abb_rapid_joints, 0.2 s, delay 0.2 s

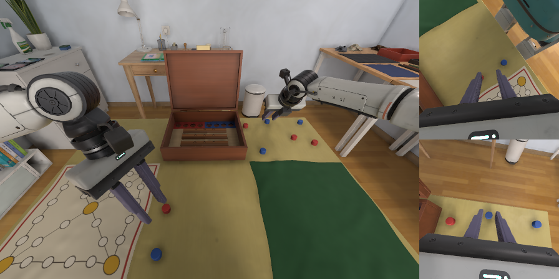R joints 94 32 -105 61 -100 50 35, 744 -265 37, 57 1 -82, 2 -100 0, 34. L joints 83 52 -71 125 108 -90 -41, 314 126 86, -18 -28 -94, -90 44 4, 40. Torso joints 216. Base. Head 0 42. Camera 154 0 432, 74 0 -67, 0 -100 0
T_ROB_R: MoveAbsJ [94.3,31.6,-105.4,60.5,-100.0,50.1,35.3], vmax, fine, tool0;
T_ROB_R: g_MoveTo 33.7;
T_ROB_L: MoveAbsJ [82.6,51.5,-71.2,125.1,108.3,-90.2,-40.8], vmax, fine, tool0;
T_ROB_L: g_MoveTo 39.7;
Set_torso [216.3];
Set_base [0.0,0.0,0.0];
Set_head [0.0,41.9];

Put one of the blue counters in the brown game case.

T_ROB_R: MoveAbsJ [92.8,30.3,-105.3,57.8,-99.9,49.1,34.6], vmax, fine, tool0;
T_ROB_L: MoveAbsJ [76.3,58.0,-70.1,134.9,108.4,-84.8,-46.5], vmax, fine, tool0;
Set_base [-0.2,0.0,0.0];
